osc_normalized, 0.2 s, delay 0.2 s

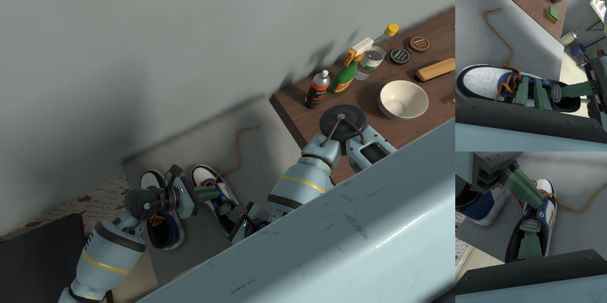R 378 -7 91, 65 25 -72, 35 -93 0, 0. L 460 -3 96, -26 -72 -65, -94 2 35, 13. Base. Camera 307 -37 744, 33 -11 -94, -59 -80 -11

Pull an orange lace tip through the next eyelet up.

[0.000, 0.000, 0.000, 0.000, 0.000, 0.000, 1.00, 0.003, 0.005, 0.001, 0.000, 0.000, 0.000, 0.83, 0.000, 0.000, 0.000]
